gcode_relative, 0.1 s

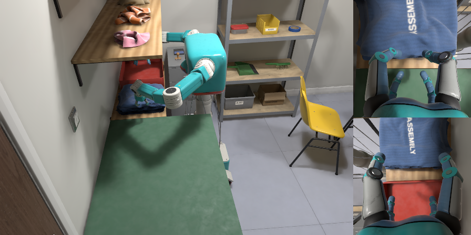R 452 -161 232, 0 51 -86, 71 -61 -36, 126, tips 0 -72 123, 72 0 123, 0 72 123, -72 0 123. L 441 205 134, 0 -56 -83, -70 -60 40, 58, tips 0 36 123, 36 0 123, 0 -36 123, -35 0 123. Base. Camera 230 1699 1112, -1 -80 -61, -100 4 -4

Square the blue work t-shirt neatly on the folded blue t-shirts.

T2 G91 G1 X0.6 Y0.5 Z1.2 A0.0 B0.0 C0.0 S58.4
